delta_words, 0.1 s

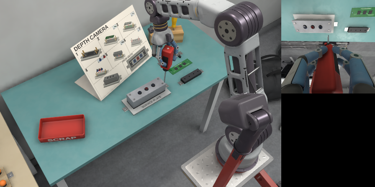R 113 913 905, 18 95 -27, 79 2 61, 10, tips 20 -8 143, 18 18 145, -18 30 145, -18 -22 146. Camera 1150, 0 79 62, 100 0 0

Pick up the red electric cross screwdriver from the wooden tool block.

R left 7 away 11 ccw 2 close 10t498522487i500464479m500458481r500541477
